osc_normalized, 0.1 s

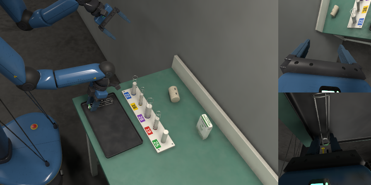R 451 -212 871, -35 -8 -93, 24 -97 0, 35. L 638 15 1125, 71 -25 -66, -71 -21 -68, 94. Camera 367 -1010 1924, 24 60 -76, 96 -28 8

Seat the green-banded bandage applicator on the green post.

[0.000, 0.000, 0.000, 0.000, 0.000, 0.000, 0.51, 0.000, 0.000, 0.000, 0.000, 0.000, 0.000, -1.00]
